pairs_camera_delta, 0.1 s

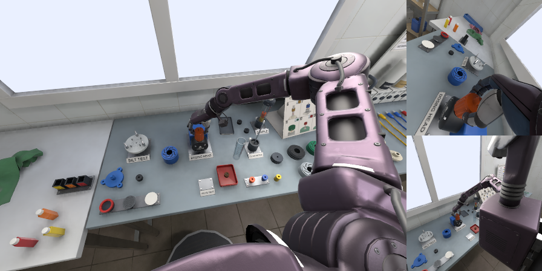R -17 -16 627, 1 61 79, -99 -8 7, 33, tips 12 16 104, 21 62 105, 5 61 105, -8 34 51, -18 33 46. Base. Head -18 52. Camera 619, 0 -61 -79

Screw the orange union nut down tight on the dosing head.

position x=+0 y=+0 z=+0 rotation rx=+0.0 ry=+8.6 rz=+11.1 grip=-15 thumb thumb_x=+2 thumb_y=+17 thumb_z=-4 index index_x=-1 index_y=-9 index_z=-2 middle middle_x=+0 middle_y=-10 middle_z=-3 ring ring_x=+0 ring_y=+0 ring_z=-1 little little_x=+0 little_y=+1 little_z=-1 | base forward=+0 left=+0 turn_left=+0.0 | head pan=+0.1 tilt=-0.1
